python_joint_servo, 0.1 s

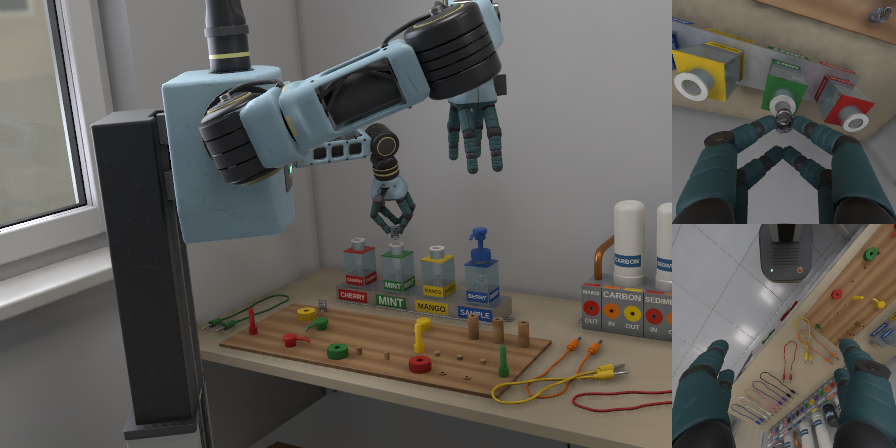R joints 109 21 -88 98 109 -96 -12, 411 -17 1256, 0 0 -100, 0 100 0, 112, tips 19 -66 131, 19 66 131, -19 66 131, -19 -66 131. L joints -21 61 25 88 49 -79 -38, 370 639 997, 13 28 -95, -90 43 0, 14, tips 19 15 130, 19 -15 130, -19 -7 128, -19 5 128. Torso joints 857. Base. Camera 112 -1282 1482, 6 97 -24, 99 -8 -8
right.servo_j([1.906, 0.369, -1.531, 1.708, 1.904, -1.684, -0.207])
right.gripper.move(0.112)
right.move_thumb(0.019, -0.066, 0.131)
right.move_index(0.019, 0.066, 0.131)
right.move_middle(-0.019, 0.066, 0.131)
right.move_ring(-0.019, -0.066, 0.131)
left.servo_j([-0.372, 1.063, 0.435, 1.542, 0.853, -1.378, -0.658])
left.gripper.move(0.014)
left.move_thumb(0.019, 0.015, 0.130)
left.move_index(0.019, -0.015, 0.130)
left.move_middle(-0.019, -0.007, 0.128)
left.move_ring(-0.019, 0.005, 0.128)
torso.move(0.857)
base.move(0.000, 0.000, 0.000)

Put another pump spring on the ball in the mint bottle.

right.servo_j([1.906, 0.370, -1.530, 1.709, 1.904, -1.684, -0.206])
left.servo_j([-0.365, 1.060, 0.421, 1.527, 0.845, -1.358, -0.659])
left.gripper.move(0.000)
left.move_thumb(0.019, 0.007, 0.128)
left.move_index(0.019, -0.003, 0.126)
left.move_middle(-0.019, -0.001, 0.126)
left.move_ring(-0.019, -0.001, 0.125)
